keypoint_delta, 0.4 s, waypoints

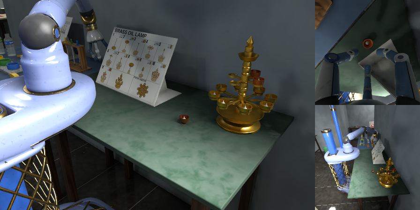R -313 399 1401, 22 97 -9, 90 -23 -37, 49, tips 0 -32 146, 28 17 146, -28 17 147. Base. Camera 500, 0 44 90, 100 0 0

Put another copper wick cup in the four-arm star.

R516575503496500504505498501t500500500i501500500m499500500
